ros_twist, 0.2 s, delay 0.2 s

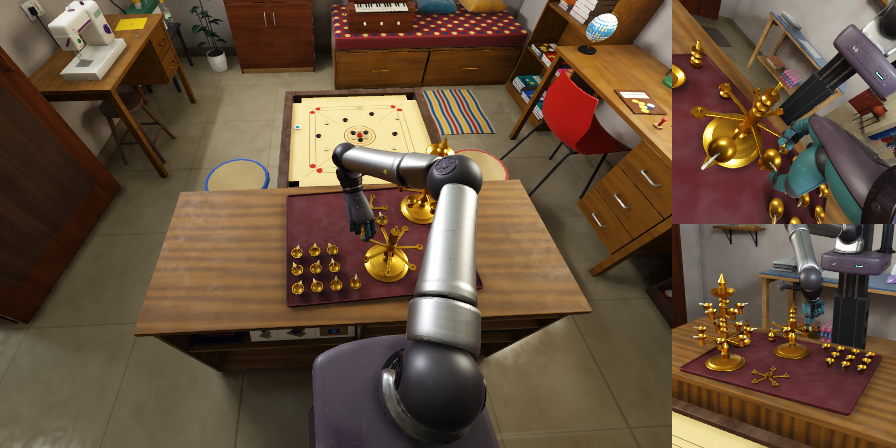R 531 9 941, -7 -1 -100, -96 -26 7, 41, tips 15 19 124, 24 75 125, 7 75 125, -10 41 66, -22 39 59. Base. Head -6 54. Camera 16 146 1713, 58 -6 -82, -10 -100 0

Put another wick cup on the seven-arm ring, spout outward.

twist: {linear: {x: -0.100, y: 0.193, z: -0.059}, angular: {x: 0.00, y: -0.01, z: 0.23}}
gripper: {position: 0.042}
thumb: {thumb_x: 0.000, thumb_y: 0.000, thumb_z: 0.000}
index: {index_x: 0.000, index_y: 0.000, index_z: 0.000}
middle: {middle_x: 0.000, middle_y: 0.000, middle_z: 0.000}
ring: {ring_x: 0.000, ring_y: 0.000, ring_z: 0.000}
little: {little_x: 0.000, little_y: 0.000, little_z: 0.000}
cmd_vel: {linear: {x: 0.000, y: 0.000}, angular: {z: 0.00}}
head: {pan: 0.00, tilt: 0.00}
